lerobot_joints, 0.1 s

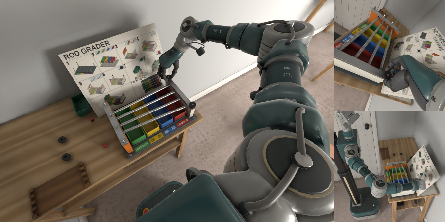R joints 83 62 -101 72 -49 67 93, 538 -322 108, 0 0 -100, 11 99 0, 21, tips 15 30 124, 24 66 125, 5 66 125, -10 43 56, -22 41 51. Torso joints 702. Base. Head -32 59. Camera 110 -43 628, 44 -27 -85, -53 -85 0
{"j1.pos": 83.2, "j2.pos": 62.1, "j3.pos": -100.7, "j4.pos": 72.2, "j5.pos": -49.4, "j6.pos": 66.7, "j7.pos": 92.8, "grip.pos": 22, "thumb_x.pos": 15.4, "thumb_y.pos": 29.7, "thumb_z.pos": 123.9, "index_x.pos": 24.2, "index_y.pos": 65.6, "index_z.pos": 125.2, "middle_x.pos": 5.4, "middle_y.pos": 66.4, "middle_z.pos": 124.8, "ring_x.pos": -10.3, "ring_y.pos": 43.0, "ring_z.pos": 56.1, "little_x.pos": -21.8, "little_y.pos": 41.5, "little_z.pos": 50.7, "t1.pos": 702.1, "forward.pos": 0.0, "left.pos": 0.0, "turn_left.pos": 0.0, "pan.pos": -32.0, "tilt.pos": 58.6}

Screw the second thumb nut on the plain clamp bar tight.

{"j1.pos": 82.6, "j2.pos": 56.6, "j3.pos": -99.6, "j4.pos": 64.2, "j5.pos": -49.3, "j6.pos": 78.2, "j7.pos": 78.9, "grip.pos": 23, "thumb_x.pos": 15.9, "thumb_y.pos": 29.7, "thumb_z.pos": 123.6, "index_x.pos": 24.1, "index_y.pos": 66.5, "index_z.pos": 125.2, "middle_x.pos": 5.4, "middle_y.pos": 67.2, "middle_z.pos": 124.7, "ring_x.pos": -10.6, "ring_y.pos": 42.6, "ring_z.pos": 55.8, "little_x.pos": -21.3, "little_y.pos": 41.1, "little_z.pos": 51.5, "t1.pos": 702.1, "forward.pos": 0.0, "left.pos": 0.1, "turn_left.pos": 0.0, "pan.pos": -32.0, "tilt.pos": 58.6}
